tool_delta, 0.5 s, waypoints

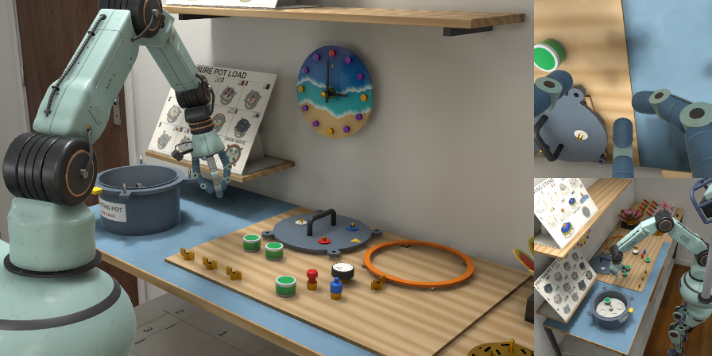R -132 517 1611, 21 98 -3, -18 7 98, 43, tips 0 -54 147, 15 9 146, -15 8 147. Base. Camera 658, 0 29 96, 100 0 0

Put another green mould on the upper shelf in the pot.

R440414584503500513499t500499500i500500500m500500500
